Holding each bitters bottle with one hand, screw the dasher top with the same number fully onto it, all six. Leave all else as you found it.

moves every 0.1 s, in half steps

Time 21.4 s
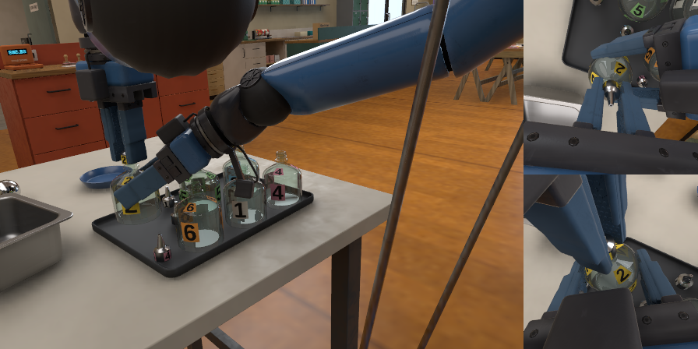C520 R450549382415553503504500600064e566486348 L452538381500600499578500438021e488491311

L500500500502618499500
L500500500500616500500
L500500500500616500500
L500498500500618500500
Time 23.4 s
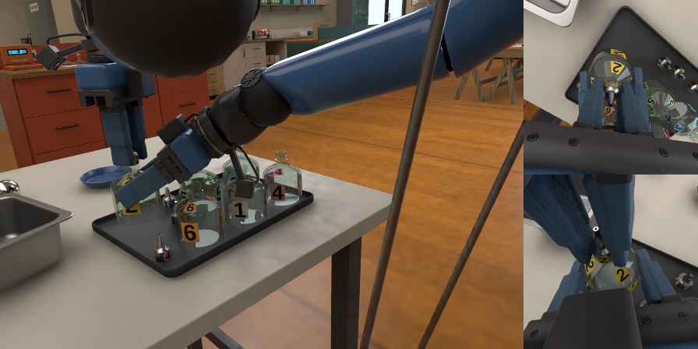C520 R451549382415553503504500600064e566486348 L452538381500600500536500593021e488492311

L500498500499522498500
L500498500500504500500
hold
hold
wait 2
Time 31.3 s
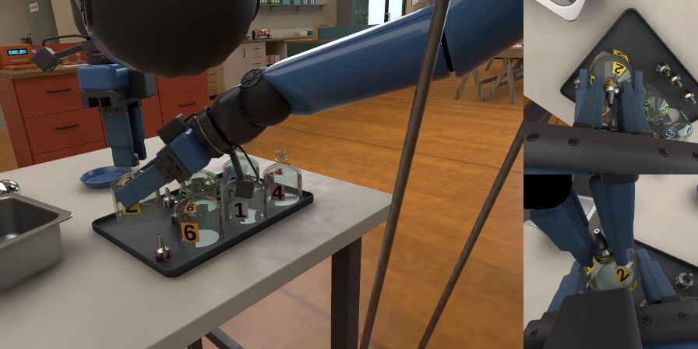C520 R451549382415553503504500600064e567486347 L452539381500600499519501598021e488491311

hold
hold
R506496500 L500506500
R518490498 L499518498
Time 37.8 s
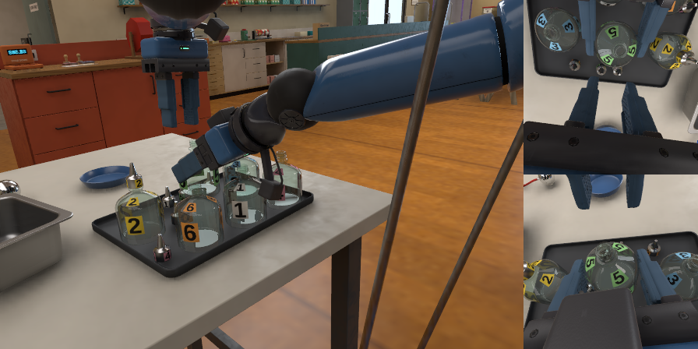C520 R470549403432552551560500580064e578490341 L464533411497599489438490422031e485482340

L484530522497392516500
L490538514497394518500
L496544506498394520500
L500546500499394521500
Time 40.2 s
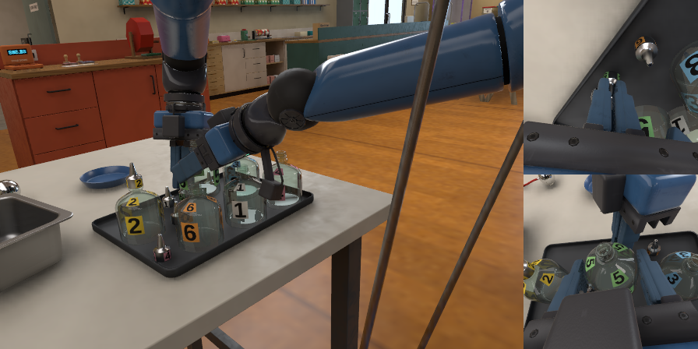C520 R470549403432552551560500580064e578490341 L462562414492596475595500469008e481466360

L500496500502502499500
L500478500502516499500
L500458500502528499500
L502444499504536499500
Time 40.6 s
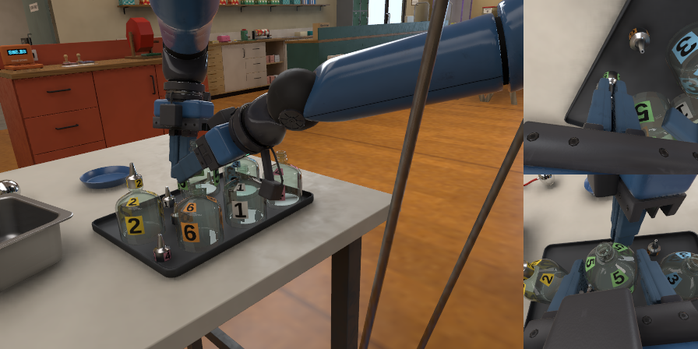C520 R470549403432552551560500580064e578490341 L462556414489597478590500456008e483472354

L501424497503550497500
L501406496501562497500
L505400490500568500500
L515408481499570503500
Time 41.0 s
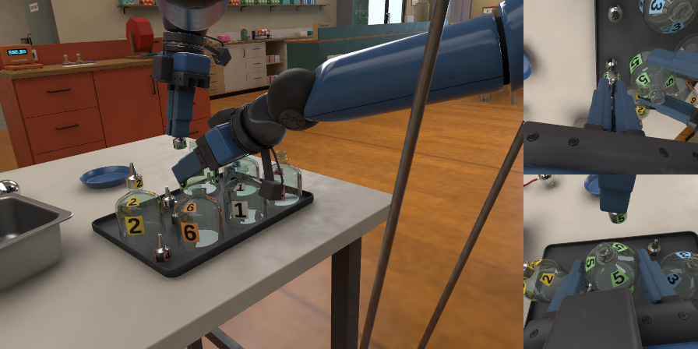C520 R470549403432552551560500580064e578490341 L463536413482598487559501420008e487480343

L528440464497562503500
L538472448497554503500
L536492448497544505500
L529498459497532503500
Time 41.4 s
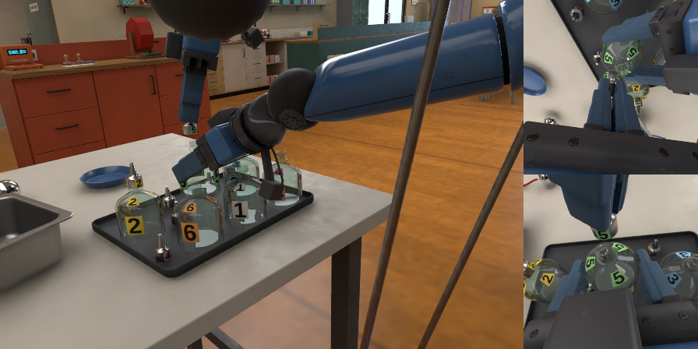C520 R470549402432552551560500580064e578490341 L470530403475597494525501403008e492487329

L518500477498518501500
hold
hold
L499500503498500501500
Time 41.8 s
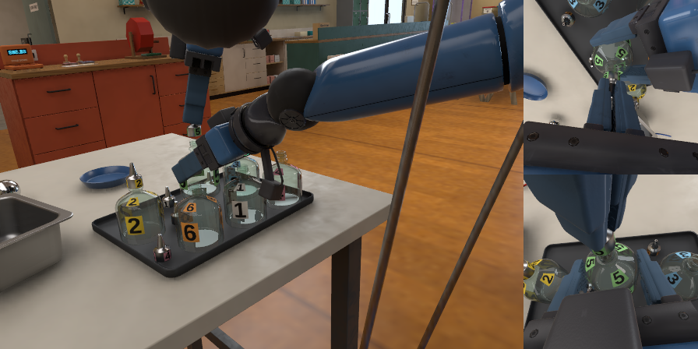C520 R470549403432552551560500580064e578490341 L471530401475597495520500402008e493488326

L500500500
hold
hold
hold
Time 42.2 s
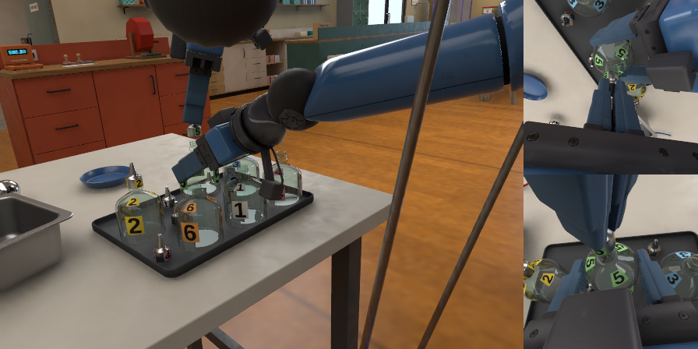C520 R470549402432552551560500580064e578490341 L471530401475597494520499402008e493488326

hold
L502500499
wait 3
L499506498
L499514498
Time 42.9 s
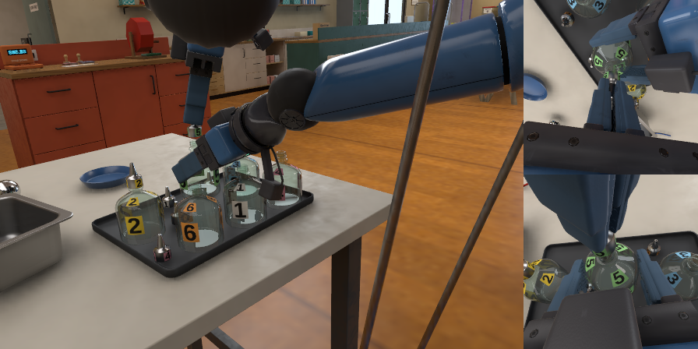C520 R470549403432552551560500580064e578490341 L471530401475597494520499402008e493488326

L500516500
L499514503
L500508500
L502504499502508499500
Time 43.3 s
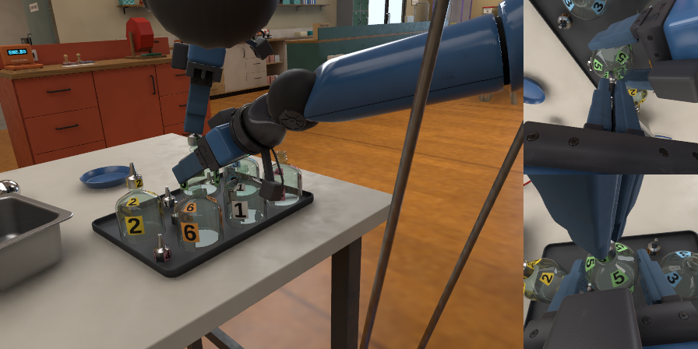C520 R470549403432552551560500580064e578490341 L471533401475597494520499402008e493488326

L500502500502544499500
L500502500500582500500
L500500500500600500500
L502500499500604500500
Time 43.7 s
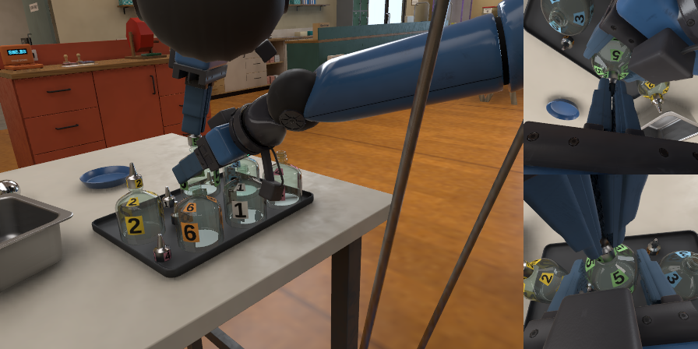C520 R470549403432552551560500580064e578490341 L471533401476597508469500405008e493490318

L502502499500604500500
L502502499498602501500
L503502501498602501500
L503502501500604500500
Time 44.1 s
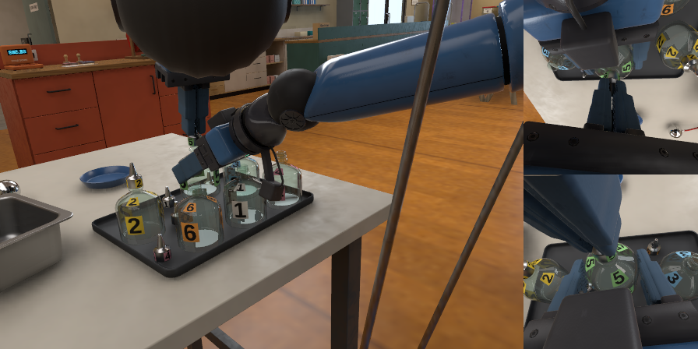C520 R470549402432552551560500580064e578490341 L472534402488597523411500454008e493492311

L502502499500604500500
L502502499500604500500
L502502499500604500500
L502502499501602502500
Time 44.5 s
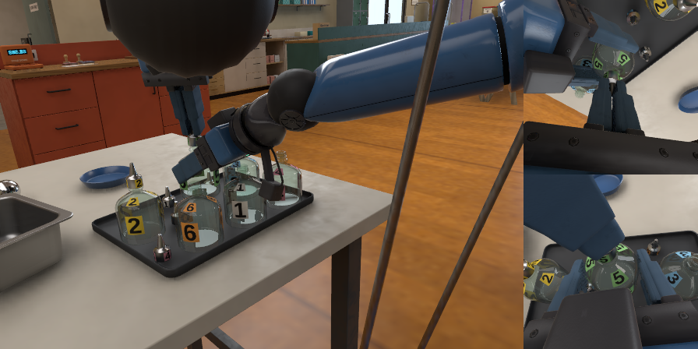C520 R470549403432552551560500580064e578490341 L472534402509597525405501531007e490491312

L504502499501602502500
L503502497500604500500
L501502497500604500500
L501502497500596500500
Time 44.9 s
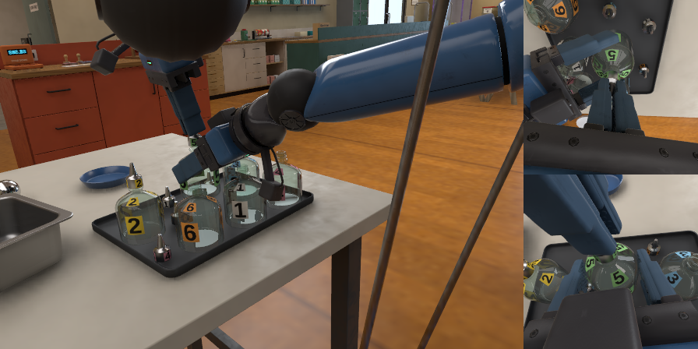C520 R470549403432552552560500580064e578490341 L472534402524596512455500589007e486489321

L501502497500558500500
L501502497500520500500
hold
hold
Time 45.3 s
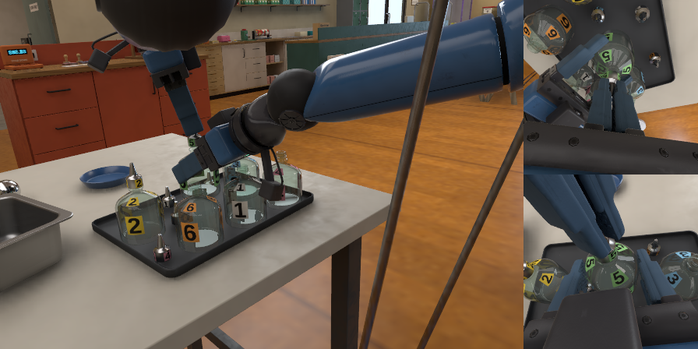C520 R470549403432552551560500580064e578490341 L472534401526596505481500598007e485488324

L501502497500498500524
L500502500
hold
hold
